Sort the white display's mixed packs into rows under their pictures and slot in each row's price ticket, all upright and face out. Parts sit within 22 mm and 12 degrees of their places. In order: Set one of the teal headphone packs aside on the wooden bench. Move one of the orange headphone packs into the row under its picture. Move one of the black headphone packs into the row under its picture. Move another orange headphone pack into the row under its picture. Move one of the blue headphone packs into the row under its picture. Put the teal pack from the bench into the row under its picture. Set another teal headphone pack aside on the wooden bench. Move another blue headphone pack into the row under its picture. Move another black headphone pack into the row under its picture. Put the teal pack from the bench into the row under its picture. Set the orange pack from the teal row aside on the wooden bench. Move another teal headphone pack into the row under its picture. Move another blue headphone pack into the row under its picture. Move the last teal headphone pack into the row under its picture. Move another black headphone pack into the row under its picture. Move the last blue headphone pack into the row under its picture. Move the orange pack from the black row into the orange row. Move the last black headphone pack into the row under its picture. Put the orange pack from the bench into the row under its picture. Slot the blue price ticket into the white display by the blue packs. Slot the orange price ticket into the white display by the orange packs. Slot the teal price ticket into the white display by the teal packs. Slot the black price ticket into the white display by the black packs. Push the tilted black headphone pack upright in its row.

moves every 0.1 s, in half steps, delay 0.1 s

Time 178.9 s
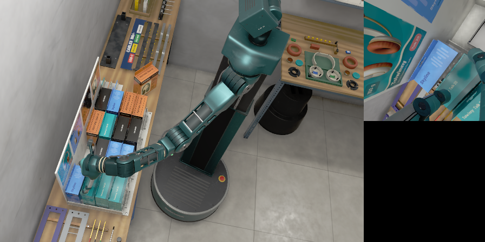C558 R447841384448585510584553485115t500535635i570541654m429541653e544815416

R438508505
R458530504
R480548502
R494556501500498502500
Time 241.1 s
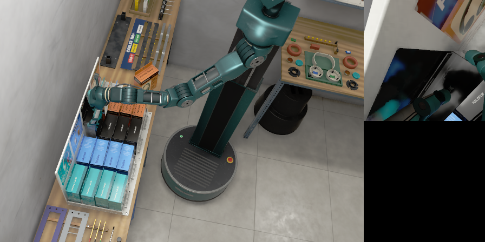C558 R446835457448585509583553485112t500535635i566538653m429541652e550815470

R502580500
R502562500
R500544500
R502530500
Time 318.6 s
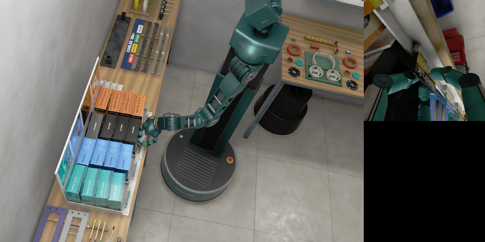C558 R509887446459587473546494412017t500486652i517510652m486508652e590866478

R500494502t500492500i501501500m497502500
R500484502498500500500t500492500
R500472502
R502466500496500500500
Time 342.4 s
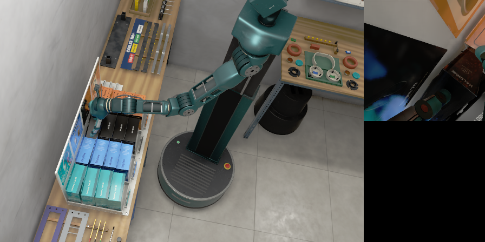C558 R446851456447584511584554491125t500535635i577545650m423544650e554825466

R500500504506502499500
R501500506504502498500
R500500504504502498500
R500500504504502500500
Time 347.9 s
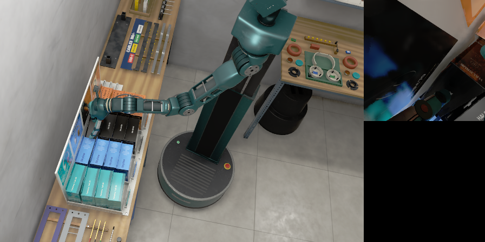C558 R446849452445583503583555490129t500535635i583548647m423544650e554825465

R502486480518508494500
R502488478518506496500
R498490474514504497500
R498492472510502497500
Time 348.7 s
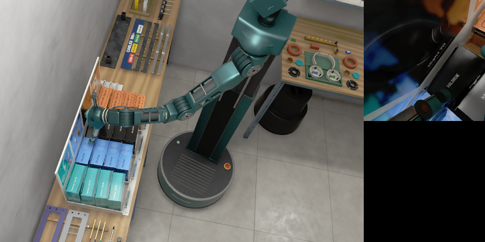C558 R446845444450583522585553495129t500535635i583548647m423544650e550819456

Ri495497503m505497502
Ri492496504m504498501
hold
Ri495497502m503498501
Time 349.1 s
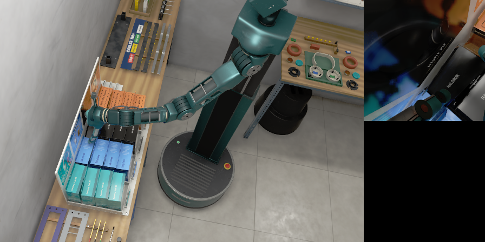C558 R446845444449584522585553495124t500535635i579546649m426543651e550819456

Ri496498501m503498501
Ri497498501
Ri496498501m503498500
Ri496498501
Rm502499500
Ri497498500m503498500
Ri497498500m503498500
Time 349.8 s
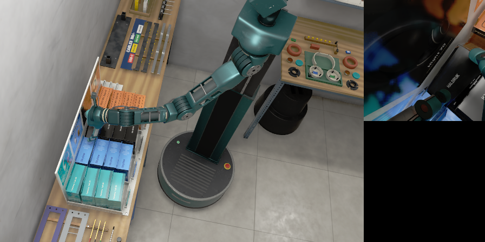C558 R446845444449584522585553495112t500535635i569540652m432539652e550819456

Ri497498500
Ri497498500
hold
R498508500
R498516500
R498518500
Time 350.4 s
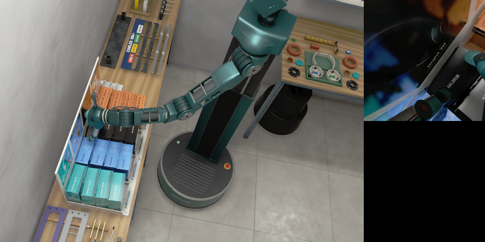C558 R446846444449584522585553495107t500535635i565537652m435538652e550818456

R498516500
R498514500
R500516500i500500501
hold
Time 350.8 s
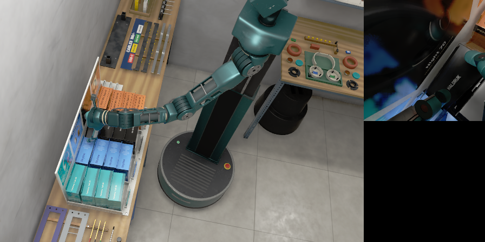C558 R446848444449583522585553495107t500535635i565537652m435538652e550818456

hold
hold
R501512508
R501510514498500498500
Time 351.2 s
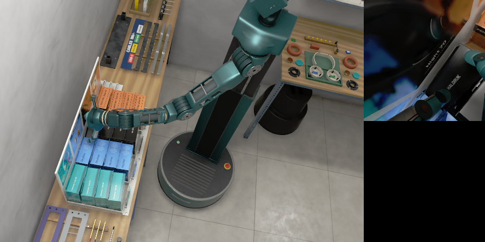C558 R446848444450583523585553496107t500535635i565537653m435538652e550818456

R502510520
R502510520500500500500
R502510520
R502512520500500500500
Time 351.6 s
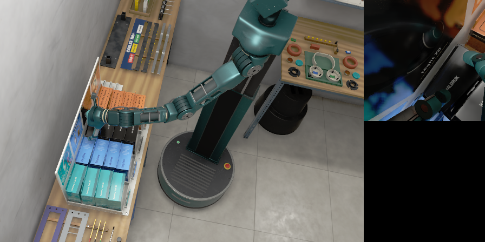C558 R446848447450583524585552497105t500535635i563536653m435538652e550819457

R502512520
R502512518500500500500
R502512518i501500500
R502512518500500500500
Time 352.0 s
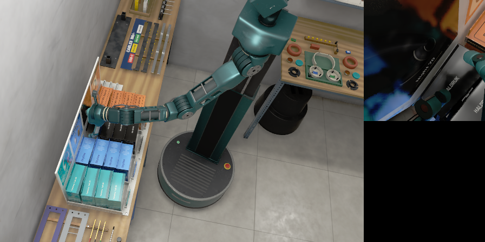C558 R447847450450583526585552498106t500535635i564537653m435538652e551820458

R502514518
R501512516498500500500
R503512512498500500500
hold
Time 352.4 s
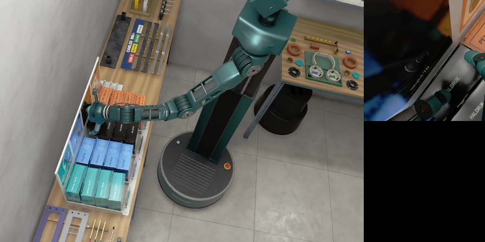C558 R447848453451582528586552498107t500535635i565537652m435538652e551821459

R500512502
hold
hold
R500508504
R501506506
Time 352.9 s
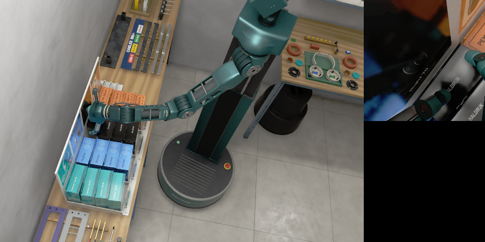C558 R447848454450582528585552499107t500535635i565538652m435538652e551821460

R501504508
R501500508
R501498508
R501496506
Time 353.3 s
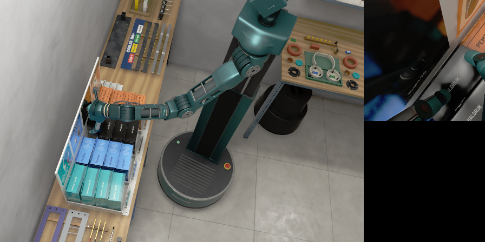C558 R447847455451583527586552498107t500535635i565537653m435538652e551821460

R500498504
hold
Rm501499501
hold
Ri500500501m500500501
Ri499499502
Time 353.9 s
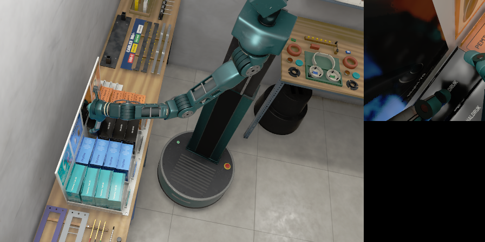C558 R447847456451583527585552498107t500535635i564537653m434538653e552822461

Ri498499502m499500501
Rm497502500
Ri501501500m496502499
Ri504502499m495503499
Ri507504498m496503499
Ri509505497m496502499
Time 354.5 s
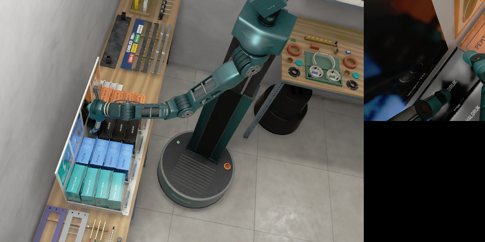C558 R447847456451583527586552498108t500535635i564537655m432540653e552822461

Ri508505497m497502499
Ri504502499m497502499
Ri502501500
hold
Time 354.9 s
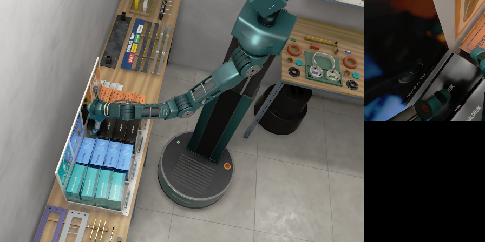C558 R447847456451583527585552498120t500535635i573542652m425543651e552822461

Ri501501500m501500501
Rm502499502
R500500502498498500500m505497502
R500500502496498500500m506497502
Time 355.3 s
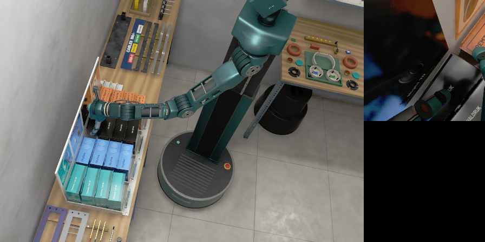C558 R447847456450583527585552498123t500535635i575543652m424544651e552822461

R500502504494500501500m503498501
R500502504494500501500m502499500
R500502504496500500500m499500499
R500502504496500500500m498501498
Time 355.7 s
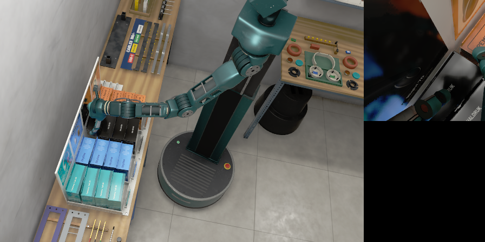C558 R447847456450583523585552496120t500535635i575543652m428542652e552822462

R500502504494500501500m496502498
R500502504494498501500m496502499
R500502504496498500500m499501500
R500502502496500500500m502499502
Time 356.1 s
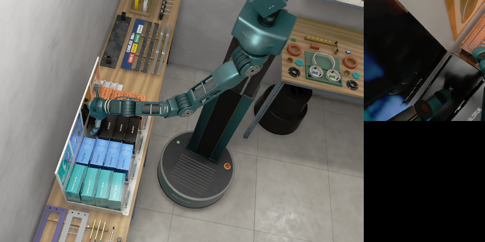C558 R447848457450584520585552495123t500535635i575543652m424544650e552823463

R502502502494500501500m505497503
R502502504494498503500m506496503
R500502504496498502500m508496503
R500502504496500500500
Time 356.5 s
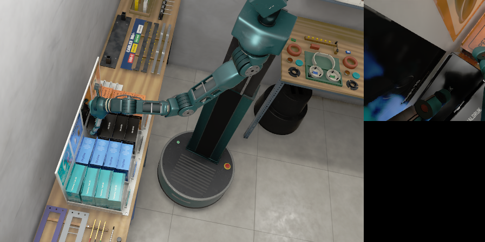C558 R447848457448584516585553493122t500535635i575543652m425543652e553824464

R500502504496500500500m506497502
R500502504496500500500m502499501
Rm498501499
Rm495503498
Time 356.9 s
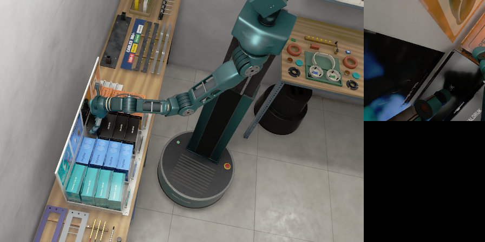C558 R447848458448585514584553491119t500535635i575543652m429541653e554824465

Rm492504496
Rm492505496
hold
Ri499499500m504498502
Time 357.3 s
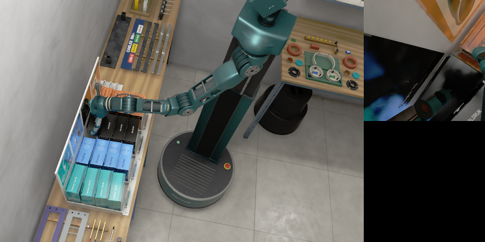C558 R447849458448585514584553491125t500535635i575543652m421546649e554824465

hold
hold
Ri498499500
hold
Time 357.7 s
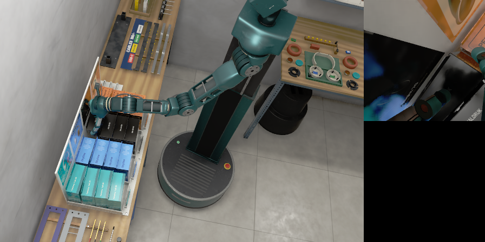C558 R447849458448585514584553491121t500535635i572542652m424544650e554824465

Ri498499500
Ri497499500
Ri497498500
Ri497498500
Ri497498500
hold
hold
Ri501501500m503498501
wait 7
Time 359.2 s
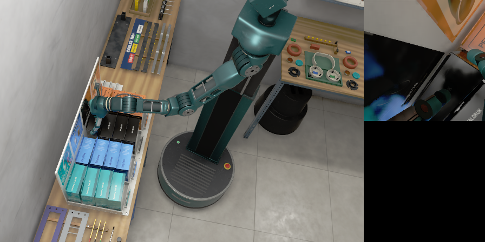C558 R447849458448585514584553491117t500535635i568539652m425543651e554824465

hold
Ri500500501m508495503
Rm509495504
hold
Ri501501501m507496503
Ri500500501
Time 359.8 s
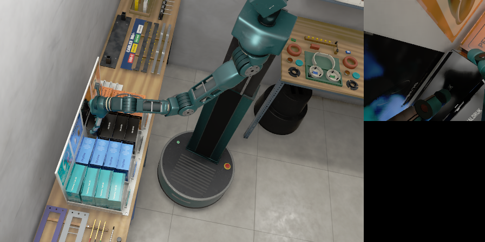C558 R447848458448585514584553491114t500535635i569540653m429541653e554824465

Rm504498502
Ri501500501m502499501
Ri501501500m500500501
Ri502501500m499500500
Rm498501499
Ri500500499m498501498
Rm497502497
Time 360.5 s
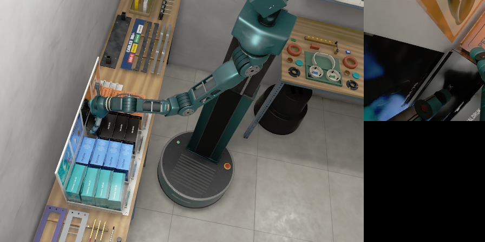C558 R447849458449585514584553491118t500535635i572542653m428542653e554824465

Ri501501498m497502497
Ri500500499
Ri498499500m501499500
Rm506496502
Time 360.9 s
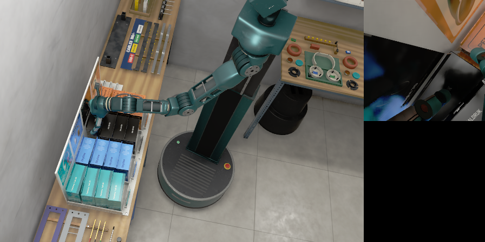C558 R447849458449585514584553491120t500535635i572542652m425543650e554824465

Ri497498501m509495504
Ri497498500m509495503
Rm509495503
Ri497498500m509495503
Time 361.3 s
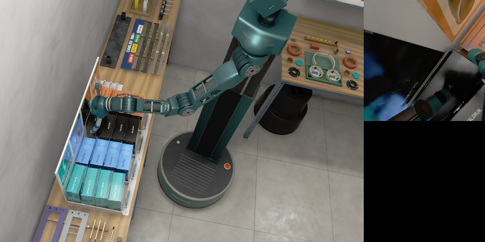C558 R447849458448585514584553491114t500535635i569540652m430541652e554824465

Ri496497501m509495503
Ri494496502m509495503
Ri492495502
R500500502500500500500i491495503
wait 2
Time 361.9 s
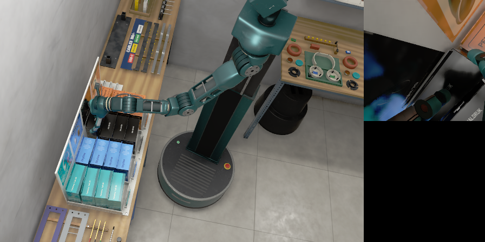C558 R447849458448585513584553491112t500535635i568539652m431540652e554824465

R498492500i497499501m503498500
R498484498498500500500i496498501
R497478490492500503500
R497480484488500503500m506496502
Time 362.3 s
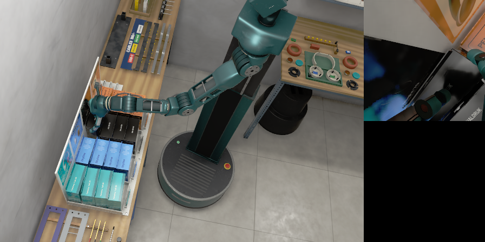C558 R447847458449585513585553491113t500535635i568539652m431540652e553824465

R497484486490500501500m509495503
R499492494i495497501
hold
R500500500
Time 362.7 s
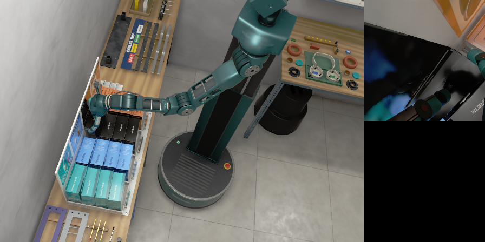C558 R446845455448585508584553488112t500535635i569540652m431540652e552823465

R500500500
R498510498
R498522498
R498532498
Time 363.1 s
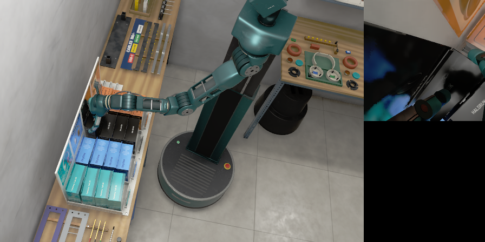C558 R446845455448585508584553488112t500535635i569540652m432539652e553823465

R498540500
R498538500
R500532500
R500524500
